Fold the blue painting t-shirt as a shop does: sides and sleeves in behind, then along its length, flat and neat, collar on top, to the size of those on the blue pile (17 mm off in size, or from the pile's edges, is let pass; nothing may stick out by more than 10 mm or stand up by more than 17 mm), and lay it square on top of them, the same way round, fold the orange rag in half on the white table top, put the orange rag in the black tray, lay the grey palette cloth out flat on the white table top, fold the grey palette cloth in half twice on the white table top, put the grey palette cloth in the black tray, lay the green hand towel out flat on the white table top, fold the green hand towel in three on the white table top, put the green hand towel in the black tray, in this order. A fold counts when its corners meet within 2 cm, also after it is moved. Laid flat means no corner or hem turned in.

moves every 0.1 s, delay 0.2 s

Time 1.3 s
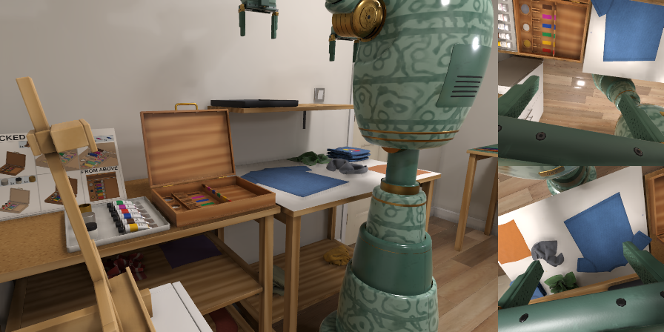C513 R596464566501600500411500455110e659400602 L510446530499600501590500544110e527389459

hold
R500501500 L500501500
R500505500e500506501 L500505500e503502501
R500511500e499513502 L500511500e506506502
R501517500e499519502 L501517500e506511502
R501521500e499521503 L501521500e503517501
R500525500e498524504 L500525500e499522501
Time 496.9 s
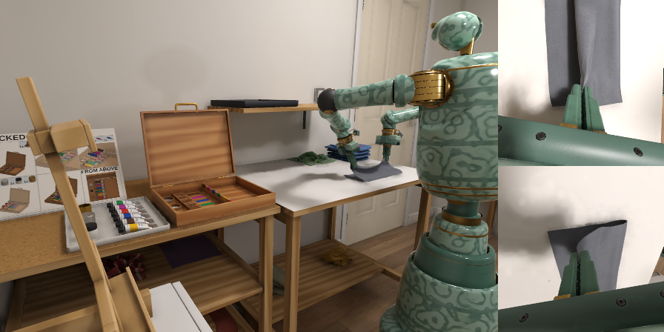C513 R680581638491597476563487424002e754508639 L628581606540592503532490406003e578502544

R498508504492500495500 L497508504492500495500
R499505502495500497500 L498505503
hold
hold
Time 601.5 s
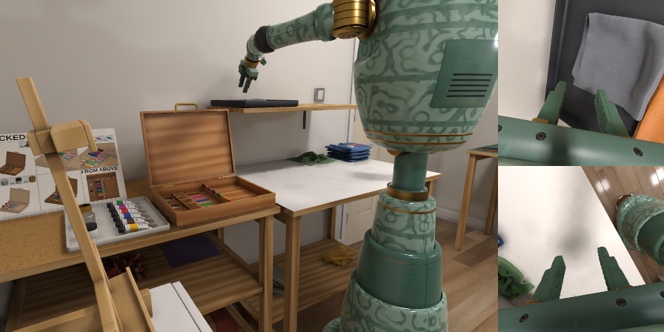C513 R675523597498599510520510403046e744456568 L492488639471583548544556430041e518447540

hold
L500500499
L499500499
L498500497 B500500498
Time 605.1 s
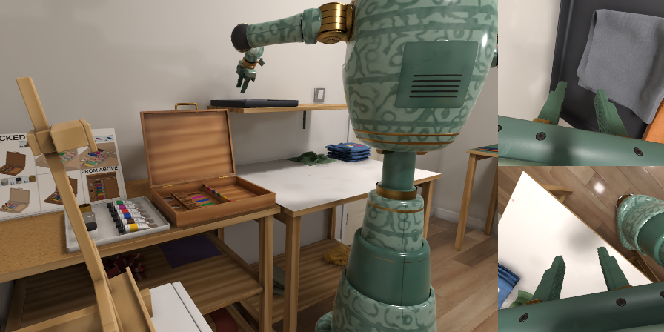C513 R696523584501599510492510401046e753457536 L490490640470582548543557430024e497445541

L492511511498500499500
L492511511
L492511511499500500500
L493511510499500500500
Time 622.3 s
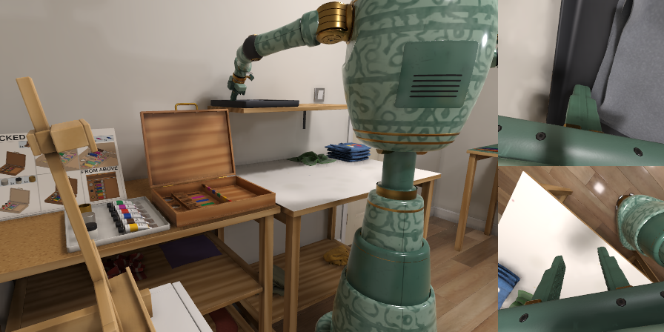C513 R696523584501599510492510401046e753457536 L478506651472585545545553428000e507452556

L500500496
L500500496
L501500497
L501500497
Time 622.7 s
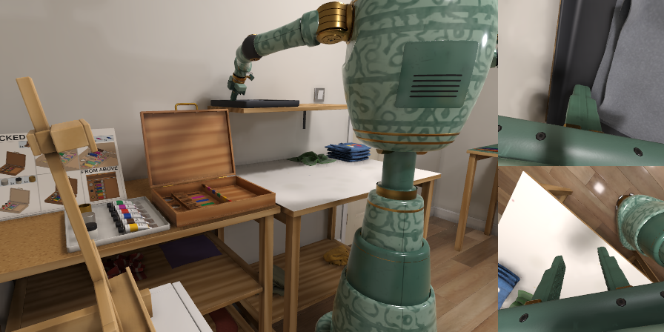C513 R696523584501599510492510401046e753457536 L478506650472585545545553428000e506452555

hold
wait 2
L499500500
L499499501
L498499502
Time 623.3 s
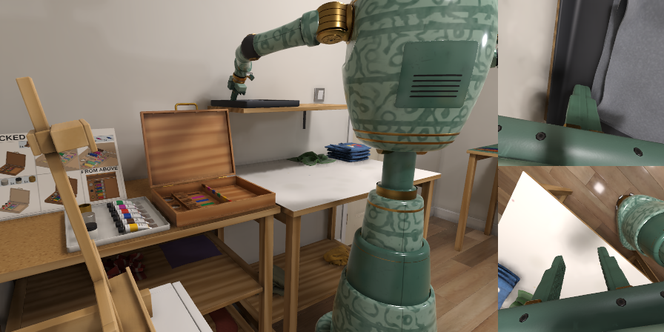C513 R696523584501599510492510401046e753457536 L479506649472585545545553428000e505452554

L498498503
L499493501
L501488499
L501486497
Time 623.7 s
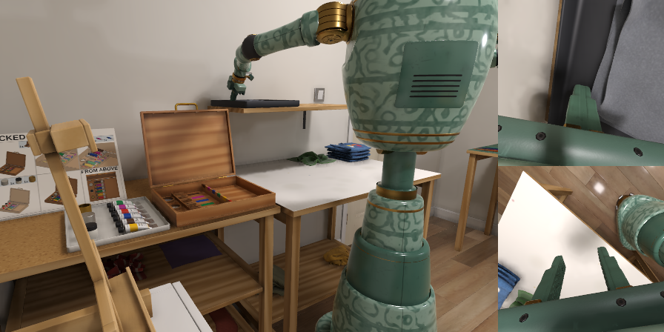C513 R695523584501599510492510401046e753457536 L478506650472585544545553428000e506452555

L502486497
L502485495500500499500
L501483494499500499500
L502482492498500499500
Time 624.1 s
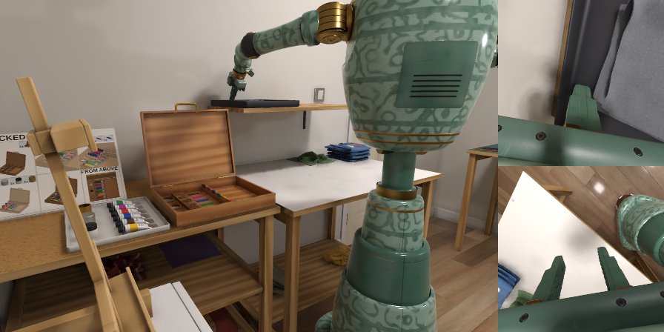C513 R696523584501599510492510401046e753457536 L478501650472585545545553428000e505450554

L502483492498500499500
L501489495499500499500
hold
hold
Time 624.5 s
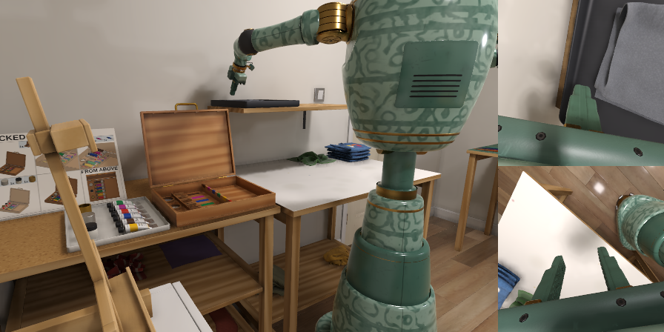C513 R696523584501599510492510401046e753457536 L479494647473586543546551427000e503447551

hold
L506499491
L513499482502500501500
L515499477503500502500
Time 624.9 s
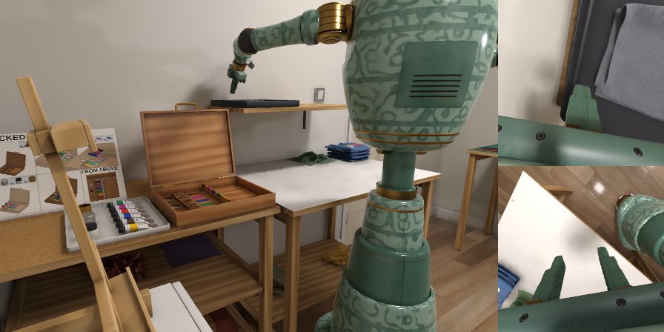C513 R696523584501599510492510401046e753457536 L479493646474586543546550427000e502447551

L516499477
L517500478502500501500
L516500479502500501500
L516499478502500501500
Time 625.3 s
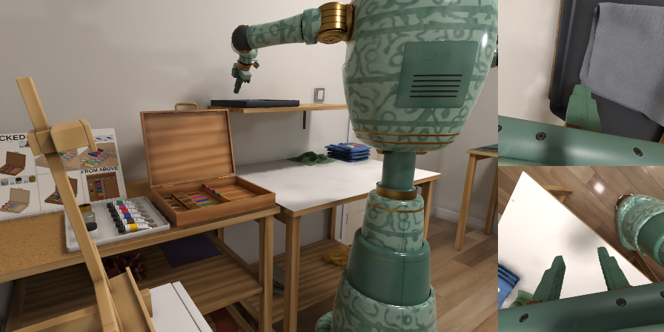C513 R695523584501599510492510401046e753457536 L485492638472585545545553428000e497446541

L514499479502500501500
L509500487
hold
L501500500
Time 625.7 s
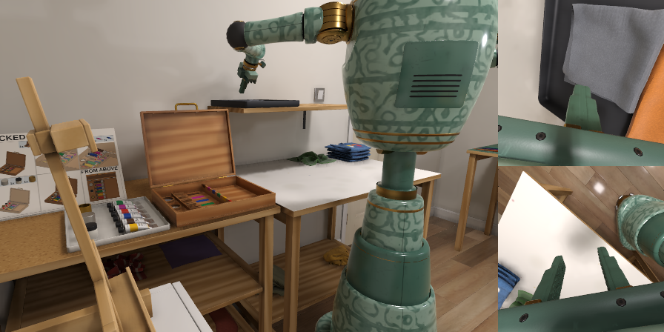C513 R696523584501599510492510401046e753457536 L492492629470582548543557430000e493445532

hold
L500500500
L499505503
L499512506499500499500
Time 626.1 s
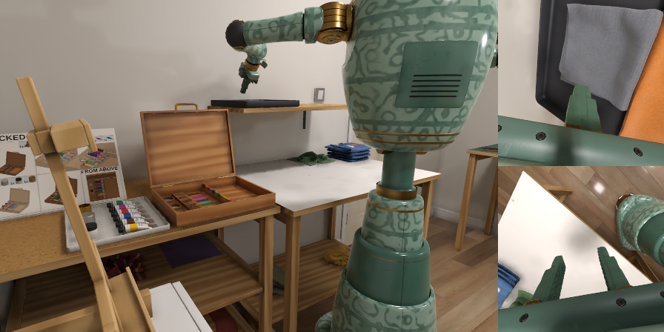C513 R696523584501599510492510401046e753457536 L493492628470582548544557430000e493444531

L499515508498500499500
L498515508498500499500
L499515508498500499500
L499514507498500499500
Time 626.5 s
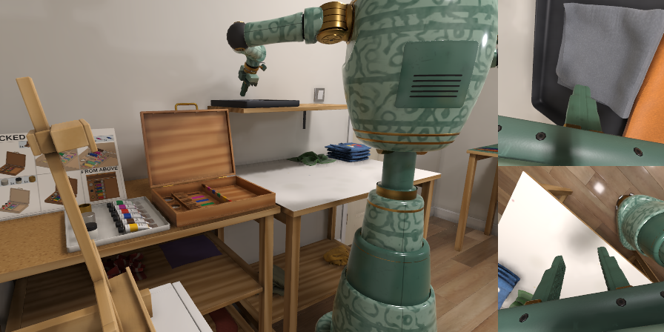C513 R696523584501599510492510401046e753457536 L492496630471583547544555429000e494446534

L499510504
L499506502
L499503500
L499503500
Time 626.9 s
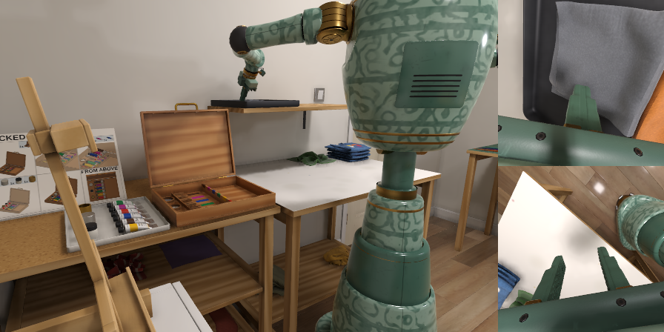C513 R696523584501599510492510401046e753457536 L492502634472585545545553428000e495448538

L499503500
L499503501
L499502500
hold
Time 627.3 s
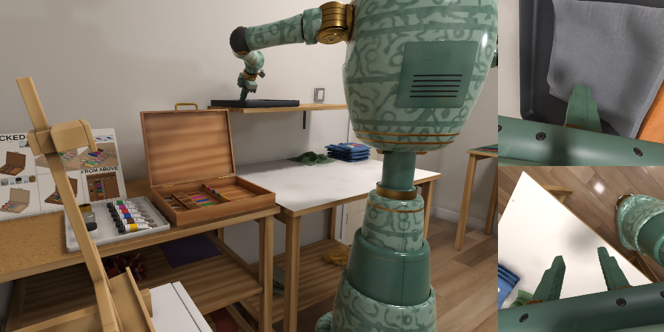C513 R696523584501599510492510401046e753457536 L491504634472585545545553428000e496448538

hold
hold
L499499501
L498500502
L497500502
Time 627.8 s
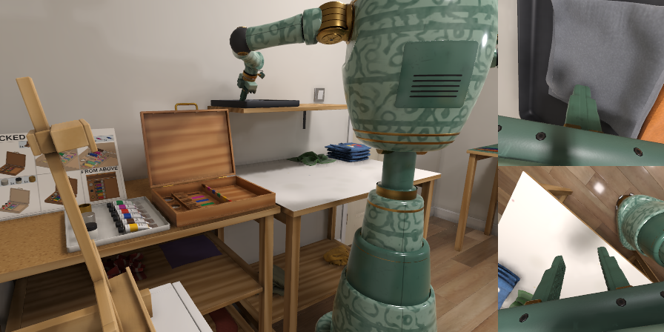C513 R696523584501599510492510401046e753457536 L491504634472585545545553428000e496449538

L497500501
L498499501
hold
hold
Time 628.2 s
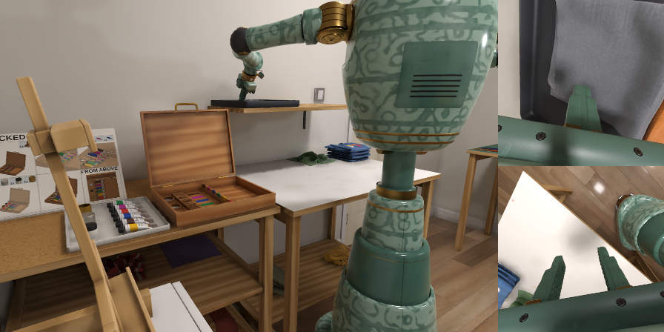C513 R696523584501599510492510401046e753457536 L490505635472585545545553428000e496449539

hold
L499500500e500496501
L498500501
L497499502
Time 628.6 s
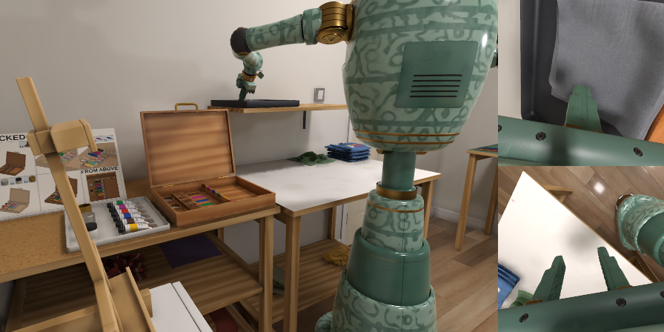C513 R696523584501599510492510401046e753457536 L490505635472585545545553428000e496449539

L497500502
hold
hold
hold
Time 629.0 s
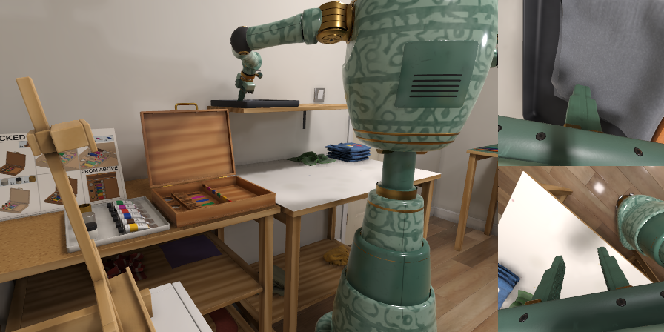C513 R696523584501599510492510401046e753457536 L489504636472585545545553428000e496448540

L499500500
L498500501
L497500502
L497500502
hold
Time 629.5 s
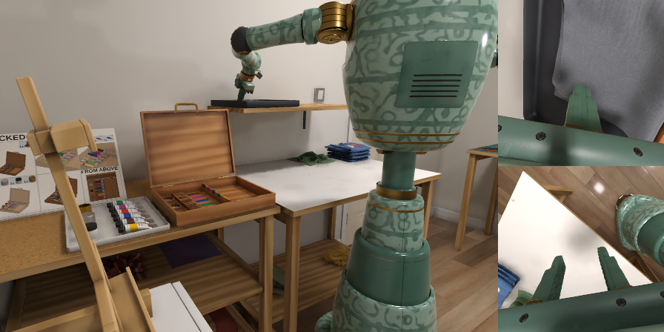C513 R696523584501599510492510401046e753457536 L488505636472585545545553428000e496448540

hold
hold
L498499500
L497499501
L497499502
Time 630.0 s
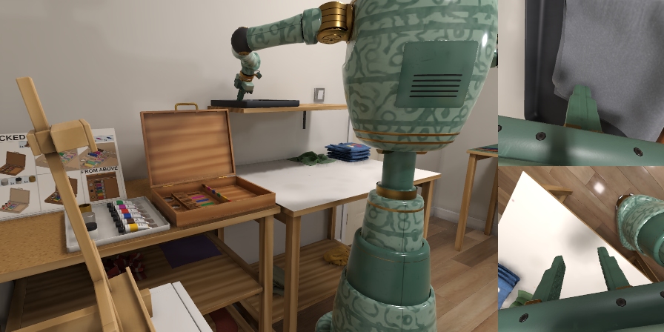C513 R696523584501599510492510401046e753457536 L487505637472585545545553428000e497448541

L497499501
hold
hold
L500500500
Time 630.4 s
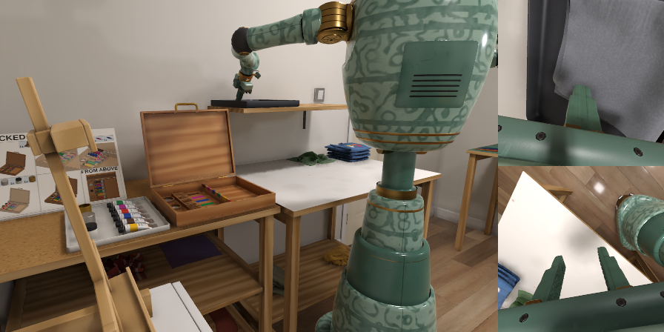C513 R696523584501599510492510401046e753457536 L486505637472585545545553428000e497448541

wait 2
L499499500
L497499501
L497499501
L497500501
hold
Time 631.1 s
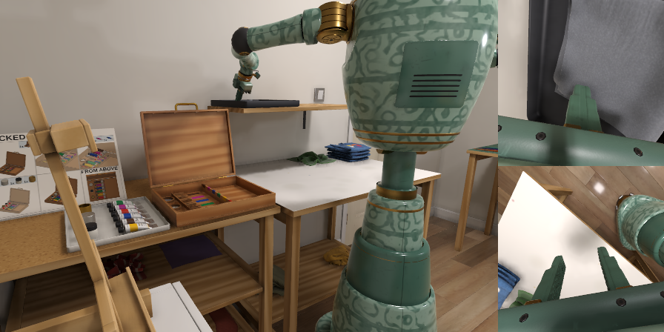C513 R696523584501599510492510401046e753457536 L485504638472585545545553428000e497448542

hold
hold
L499499501
L498499501
L497500501
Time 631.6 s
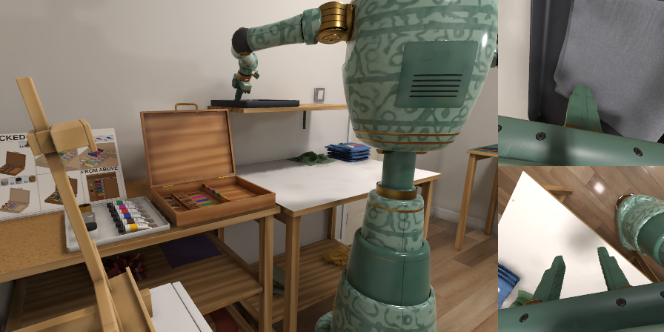C513 R696523584501599510492510401046e753457536 L485505638472585545545553428000e497448542

L497500501
hold
hold
hold
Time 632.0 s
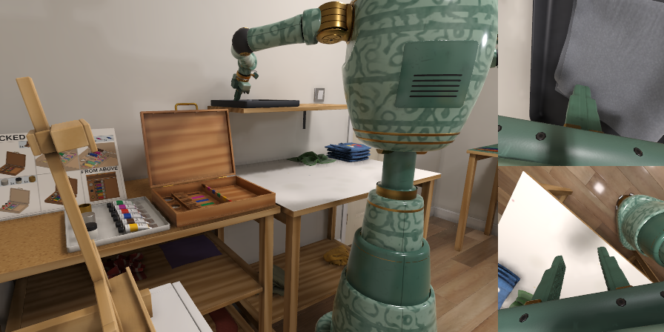C513 R696523584501599510492510401046e753457536 L484505639472585545545553428000e498449542

L500496500
L500492500
L501489498
L501487497
L501486496
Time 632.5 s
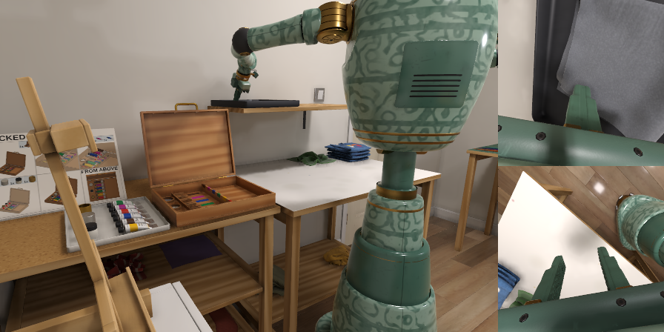C513 R696523584501599510492510401046e753457536 L483503639472585545545553428000e497448542

L501487497
L501492498
hold
hold
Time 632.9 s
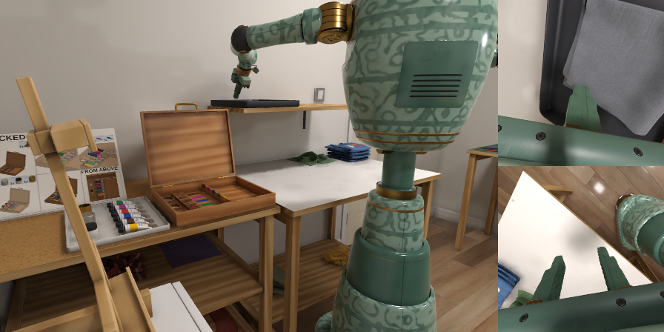C513 R696523584501599510492510401046e753457536 L484498638472585545545553428000e497447541

hold
L499493498
L497487495500501499500
L497489494503504494500
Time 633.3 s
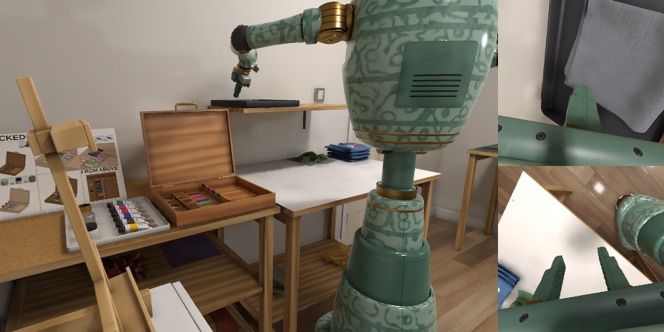C513 R696523584501599510492510401046e753457536 L484497637472585545545553428000e496447541

L497496495505506489500
L497500495506508487500
L497500495506508487500
L497500494506508487500
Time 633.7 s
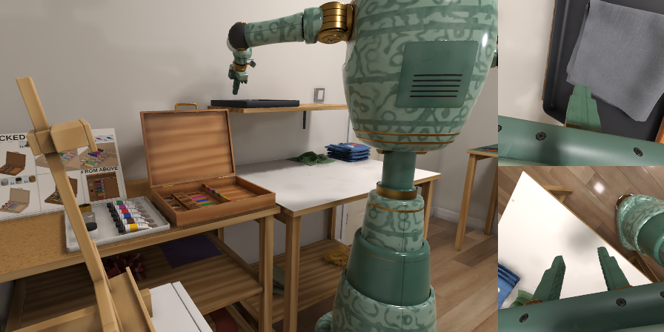C513 R696523584501599510492510401046e753457536 L483493635484585550546552428000e494445536

L498499495506508487500
L497499495506508487500
L497499494506508487500
L497499494506508487500
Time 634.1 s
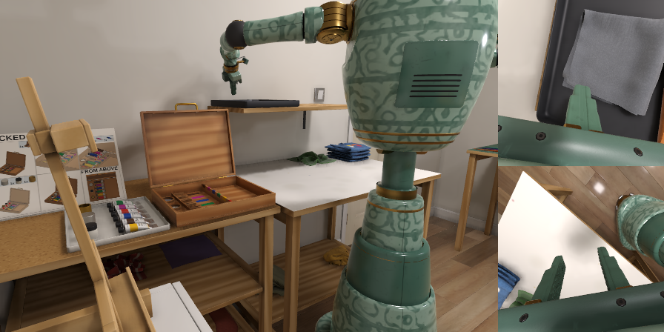C513 R696523584501599510492510401046e753457536 L482493633506581559547550427000e492445531

L498498494507508487500
L498498494507508487500
L498498495506508488500
L500498497504505492500
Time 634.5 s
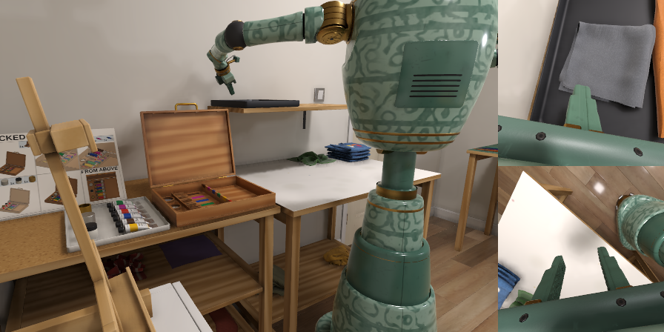C513 R696523584501599510492510401046e753457536 L480493631528572564547548426000e492445529

hold
hold
hold
hold
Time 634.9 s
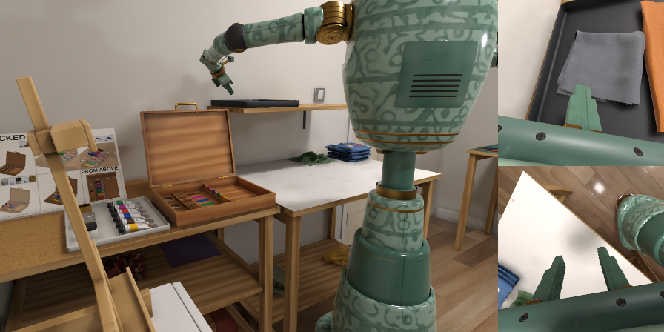C513 R695523584501599510492510401046e753457536 L480493630538565565547547425000e492447530

L508498490497498504500
L518496480494496508500
L522494474493494509500
L523493474493494509500
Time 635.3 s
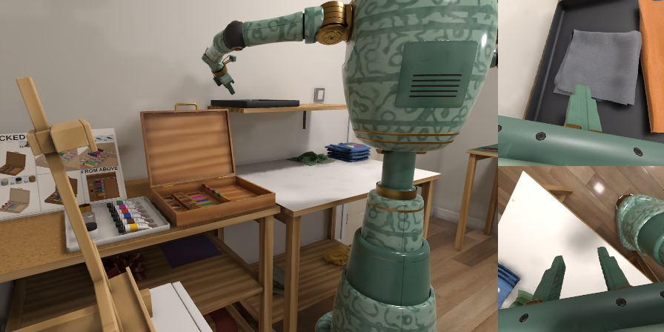C513 R695523585501599510492510401046e753457536 L482492627534569564547546425000e492446528

L522494476493495510500
L522495477492495510500
L521495476492494509500
L522494475493494509500e499496486
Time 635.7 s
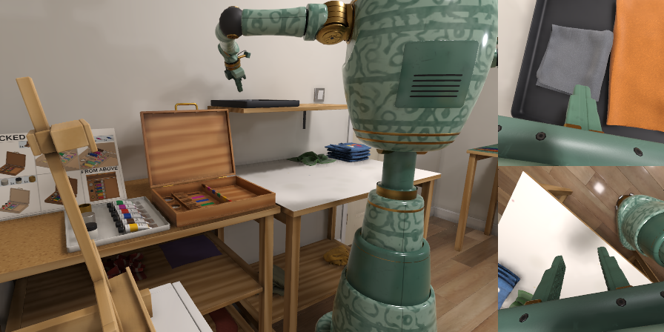C513 R696523584501599510492510401046e753457536 L492490617518579559547546424000e489438514

L522494475492495509500e500497490
L522494476492495509500
L522495475492494509500
L520495477493494509500
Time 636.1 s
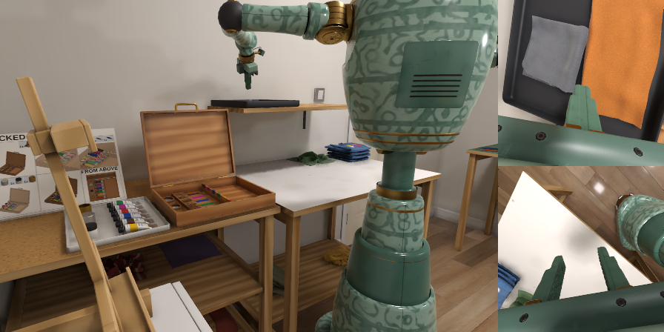C513 R696523584501599510492510401046e753457536 L501487606502586550547544423000e489436508

L513496485
hold
L500501499498500500500
L500501500
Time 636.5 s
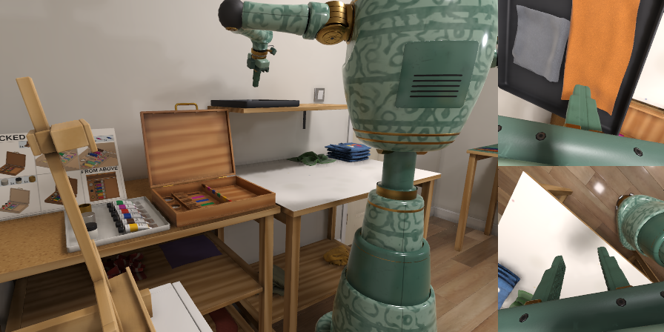C513 R696523584501599510492510401046e753457536 L508485599490589544548543424000e489434507

hold
R500500500500499500504 L503499499500500500540
R499500502501494498500 L512499496499502501500
R497499505502488495500 L522500492498504501500
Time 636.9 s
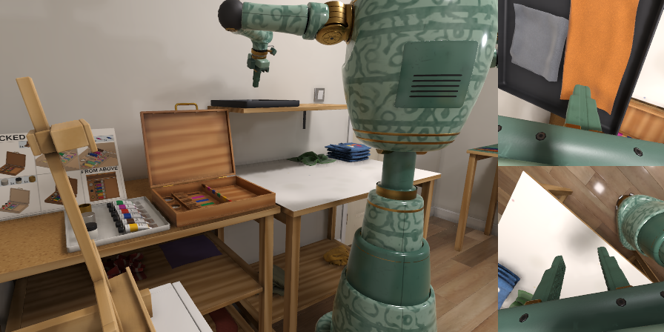C513 R696523584501599510492510401046e753457536 L508486599490590543548542423000e489434508

R496499506503485494500 L528500491497505501500
R496499506503485494500 L529500491497505502500
R496500506503485494500 L529499490497505502500
R496499507503485494500 L529499489497504502500
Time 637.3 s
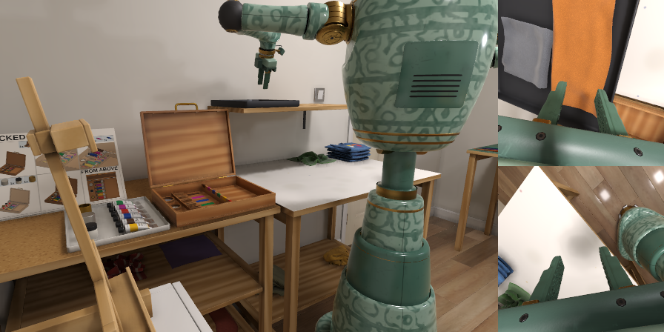C513 R694523586505599514510513401050e751457539 L518486596490591540543540419040e489435509

R496499506503485494500 L529500490497504501500
R495499506502485494500 L529500490497505501500
R496500507502485494500 L528500491497505502500
R496500507503485494500 L528500491496505502500
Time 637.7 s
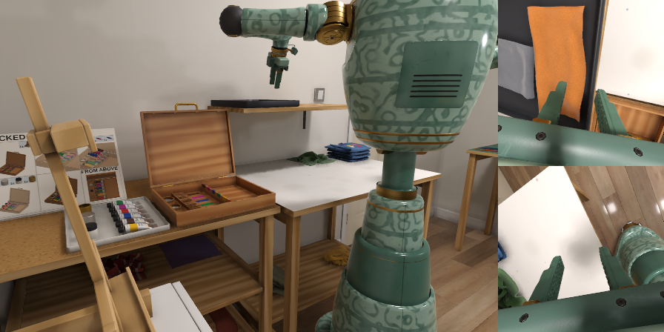C513 R692523589510597520533515407050e749458542 L530486591490592537536538415040e489437515

R496499506503485494500 L529500490496505502500
R495499506503485494500 L530500491497505501500
R495499507503485494500 L532505495497506501500
R495499507503485494500 L535510501497507500500
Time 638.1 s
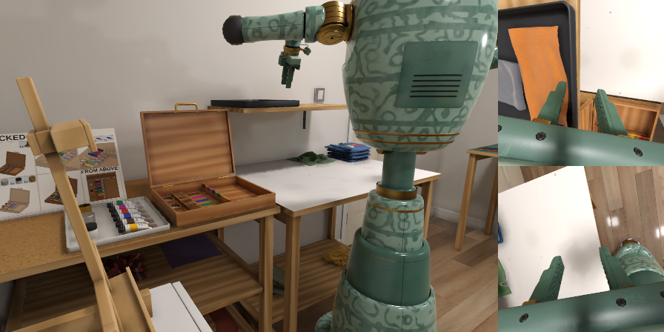C513 R691523592514596526554515417050e747459544 L543486587490594533529535411040e491442524

R495499507503485495500 L536512504497508500500e515514536
R495499506502485495500 L537512504497509500500e517513535
R496499506503485494500 L537512503497509499500e520515533
R496499507503485494500 L537512502497508499500e523518532
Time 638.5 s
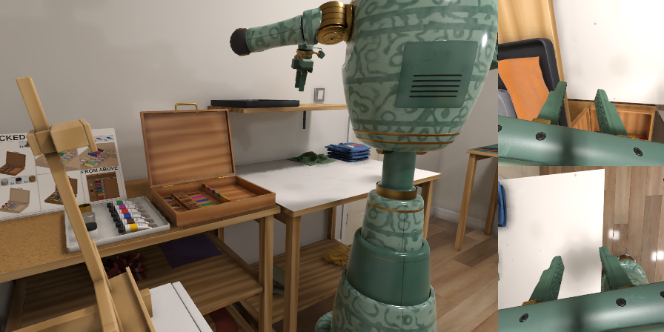C513 R688523595515593533573513432050e745460546 L557490588493595530519531407040e496449539

R495500506503485494500 L536512502497508499500e524515530
R495499506503485494500 L536512503497509499500e526513528
R495499506503485494500 L536512503497509500500e527512527
R494498507503485494500 L536512503497508500500e528514525
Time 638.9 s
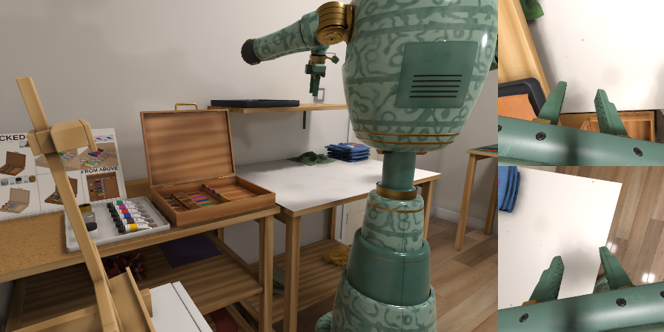C513 R686523598515590541587508451050e744461547 L573496589497597526507526404040e505456553

R494499507503486494500 L536512503497508499500
R495499506502487495500 L533511502497508499500
R497499503501491497500 L521507501
hold
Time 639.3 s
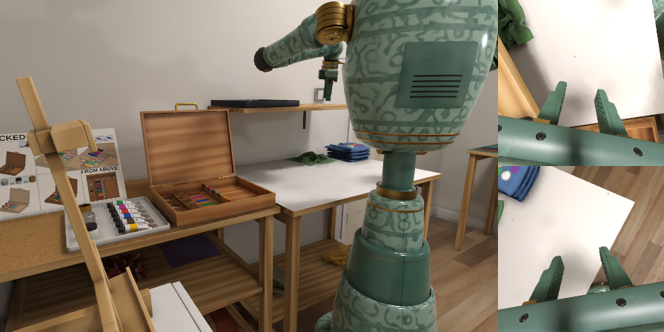C513 R684522601513587547596501471050e743461548 L589501591501598521495521402040e518462564

hold
hold
hold
hold
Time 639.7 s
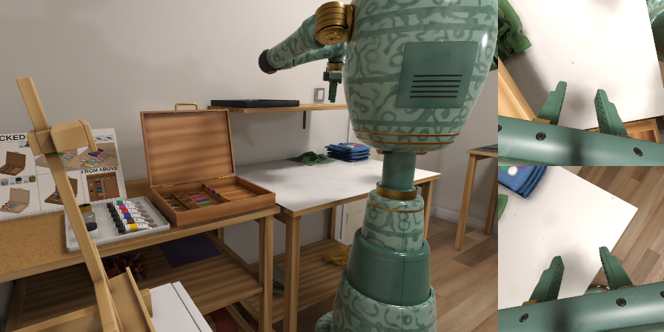C513 R683522602512587548597500477050e743461548 L592502591501598521493521402040e522463567

B500499503
B501497510
B501495522
B502492533
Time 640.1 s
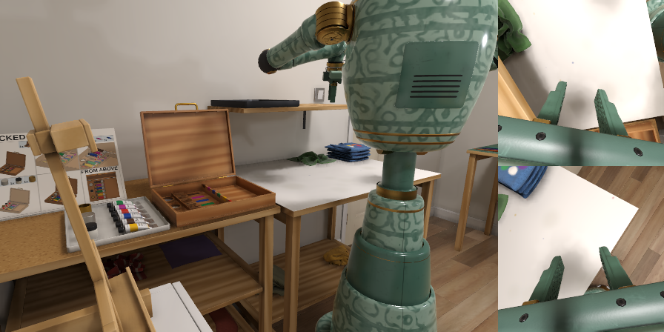C513 R683522602511587548597500477050e743461548 L592502591501598521493521402040e522463567

B503490544
B503487554
B504485563
B505484569
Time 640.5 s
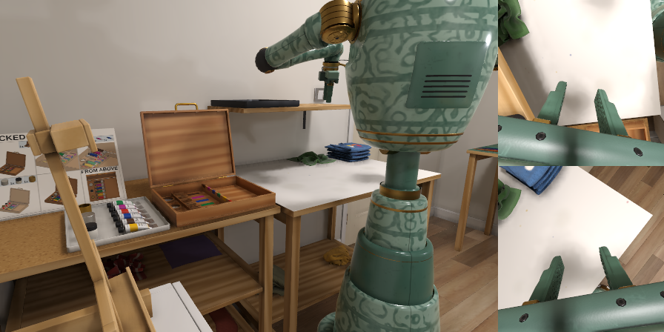C513 R675522608506587549599500488050e741461559 L585502588499598521504521402040e519463557

B505483574
B505482577
B505481579
B505481580
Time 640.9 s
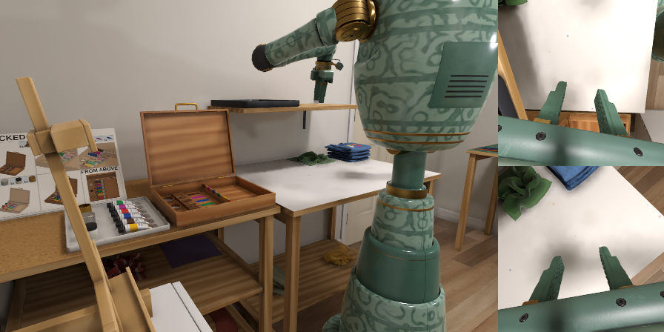C513 R657522618496587550600500509050e732461583 L574502579495598520524521405040e515463536

B505482576
B505482573
B505483568
B504485562
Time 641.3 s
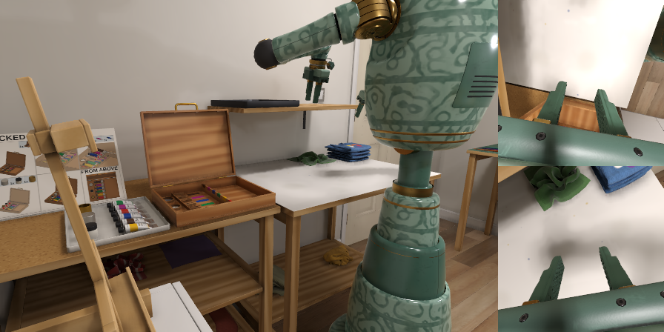C513 R636522623484587547595500532050e717461607 L564502566490598518546521413040e517463511

B503488554
B502490544
B502492533
B502495522
